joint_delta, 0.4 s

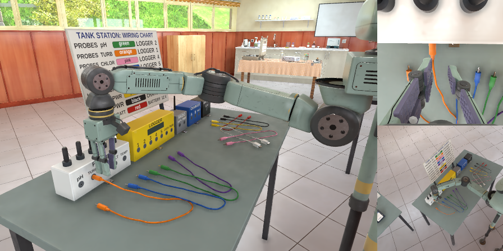R joints 8 99 -85 69 97 -97 62, 780 288 83, 1 0 -100, 0 -100 0, 26. Torso joints 618. Base. Camera 275 750 436, 44 -83 -34, -89 -47 0

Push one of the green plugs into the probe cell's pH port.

R669504528711529501547530 T501 B500500500
